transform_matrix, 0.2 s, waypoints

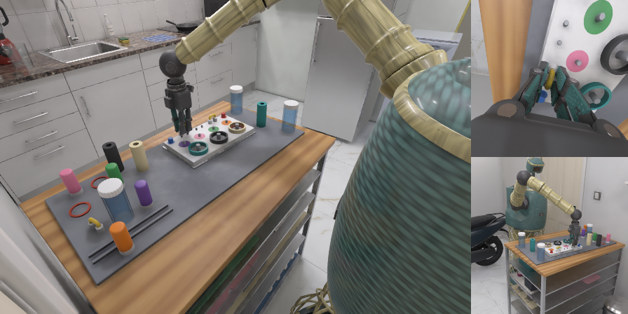R 809 -159 75, 0 0 -100, -99 15 0, 17. Base. Camera 168 403 546, 47 -65 -60, -82 -57 -2
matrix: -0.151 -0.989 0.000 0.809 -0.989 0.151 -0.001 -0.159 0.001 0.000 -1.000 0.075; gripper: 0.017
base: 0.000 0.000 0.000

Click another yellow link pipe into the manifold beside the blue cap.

matrix: -0.152 -0.988 0.001 0.809 -0.988 0.152 -0.001 -0.160 0.001 -0.001 -1.000 0.069; gripper: 0.000
